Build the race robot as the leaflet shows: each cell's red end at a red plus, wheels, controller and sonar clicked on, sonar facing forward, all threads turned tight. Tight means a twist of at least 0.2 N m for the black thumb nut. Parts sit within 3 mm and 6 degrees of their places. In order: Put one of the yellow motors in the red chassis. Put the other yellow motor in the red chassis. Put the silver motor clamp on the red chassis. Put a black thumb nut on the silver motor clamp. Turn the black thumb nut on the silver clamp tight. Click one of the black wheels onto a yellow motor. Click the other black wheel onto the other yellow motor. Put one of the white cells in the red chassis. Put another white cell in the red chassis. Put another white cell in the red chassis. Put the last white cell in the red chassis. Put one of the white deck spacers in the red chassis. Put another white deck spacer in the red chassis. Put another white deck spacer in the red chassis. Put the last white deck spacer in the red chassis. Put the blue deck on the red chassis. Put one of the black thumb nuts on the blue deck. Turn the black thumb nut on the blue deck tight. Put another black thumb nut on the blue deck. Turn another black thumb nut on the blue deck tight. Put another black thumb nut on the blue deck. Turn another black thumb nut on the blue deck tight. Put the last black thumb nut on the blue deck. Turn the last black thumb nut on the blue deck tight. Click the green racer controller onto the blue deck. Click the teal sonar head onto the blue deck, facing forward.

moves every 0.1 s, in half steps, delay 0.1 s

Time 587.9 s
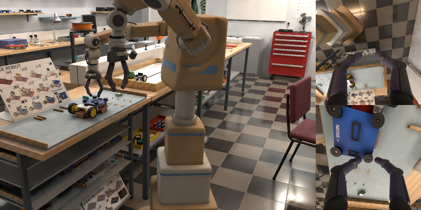C518 R409624666500600500403500526031t500476646i500523647e455536688 L464572519500600500443500418031t500524646i500477647e501490480

R502498501500386500500
R504496500500386500500
R504496500500384500500
R504496500500382500500
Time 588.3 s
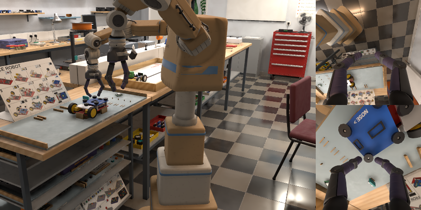C518 R409624666500600500412500453031t500476646i500523647e454532688 L464572519500600500443500418031t500524646i500477647e501490480

R504498502500384500500e496480487
R504496502500384500500
R504496502500386500500e497498492
R504496502499384502500
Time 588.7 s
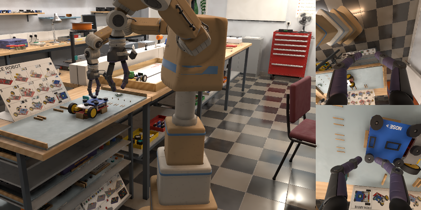C518 R409624666500600500475500403031t500476646i500523647e454527686 L464572519500600500443500418031t500524646i500477647e501490480

R504498502500384500500e498504495
R502498501500384500500e497504489
R504498500500382500500e497506494
R502496501499384502500e497502496
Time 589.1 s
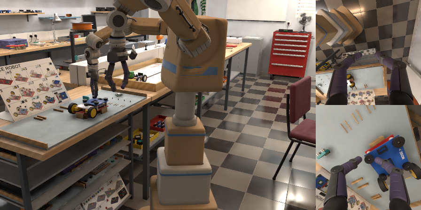C518 R409624666500600500554500416031t500476646i500523647e454528686 L464572519500600500443500418031t500524646i500477647e501490480

R506500501500382500500
R504496502500384500500e497504492
R504496500499384502500
R502498501499386502500e499510497
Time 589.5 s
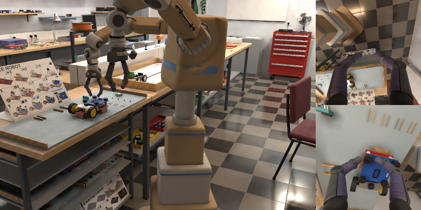C518 R409624666500600500598500482031t500476646i500523647e454527686 L464572519500600500443500418031t500524646i500477647e501490480

R504498502501386503500
R504498502502384501500e500506491
R504496502500384500500e497502492
R503498499500384500500e497506492
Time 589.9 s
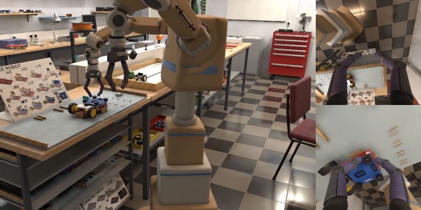C518 R409624666500600500581500559031t500476646i500523647e454527687 L464572519500600500443500418031t500524646i500477647e501490480

R502498501499382502500e497502496
R504496500500384500500e497504494
R504496502500382500500
R504502500500410500500e498504490
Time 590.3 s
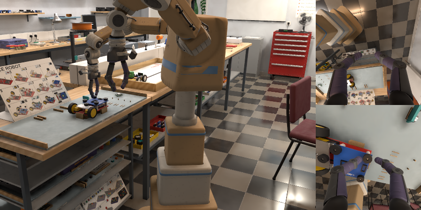C518 R409624666500600500512500599031t500476646i500523647e454527686 L464572519500600500443500418031t500524646i500477647e501490480

R502510501499454502500
R504512502
hold
R504500502500500500500
